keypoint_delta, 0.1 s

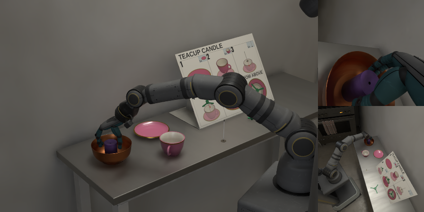R -185 882 1592, 0 100 1, -96 0 28, 56, tips 13 4 105, 17 73 105, 3 73 105. Base. Camera 940, -1 42 91, 100 2 0

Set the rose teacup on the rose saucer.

R500490500510499498490499504t500494500i500508500m501508500 B500500500
